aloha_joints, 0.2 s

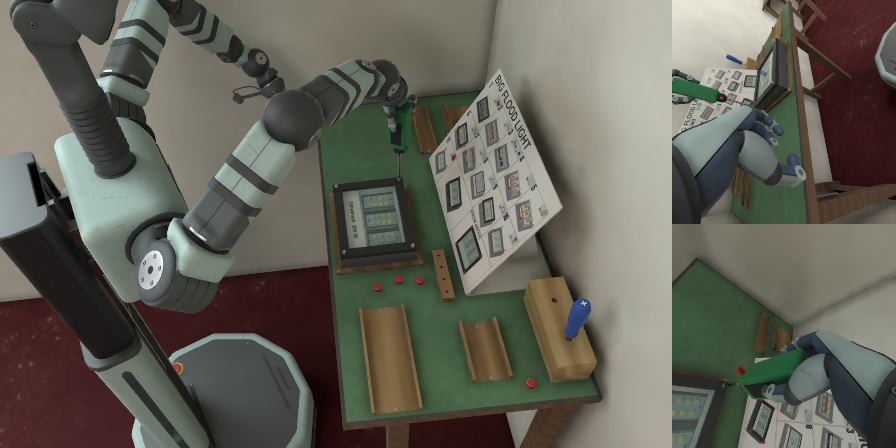R joints 128 -7 33 69 14 -24 -31, 623 46 1014, 3 -5 -100, 78 63 -1, 36, tips 10 12 104, 18 61 105, 3 60 105, -11 60 102. L joints 129 42 -7 98 -25 -30 -110, 474 305 853, 21 -3 -98, -16 99 -6, 20, tips 14 -17 90, 14 -62 91, 5 -37 62, -8 -34 56. Torso joints 710. Base. Camera 104 -803 1869, 24 59 -77, 88 -46 -8
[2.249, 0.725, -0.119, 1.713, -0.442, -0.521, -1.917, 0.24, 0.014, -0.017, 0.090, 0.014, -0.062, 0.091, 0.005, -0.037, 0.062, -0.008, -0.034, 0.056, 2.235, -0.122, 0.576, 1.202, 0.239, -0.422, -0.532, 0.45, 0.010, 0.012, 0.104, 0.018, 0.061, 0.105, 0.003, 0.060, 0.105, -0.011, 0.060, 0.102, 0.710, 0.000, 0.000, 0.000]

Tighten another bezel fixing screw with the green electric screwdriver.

[2.248, 0.724, -0.117, 1.710, -0.441, -0.524, -1.915, 0.24, 0.014, -0.018, 0.090, 0.014, -0.062, 0.091, 0.005, -0.037, 0.062, -0.008, -0.034, 0.055, 2.224, -0.123, 0.576, 1.200, 0.241, -0.415, -0.537, 0.25, 0.019, 0.067, 0.073, 0.017, 0.029, 0.091, 0.004, 0.041, 0.097, -0.011, 0.052, 0.100, 0.710, 0.000, 0.000, 0.000]
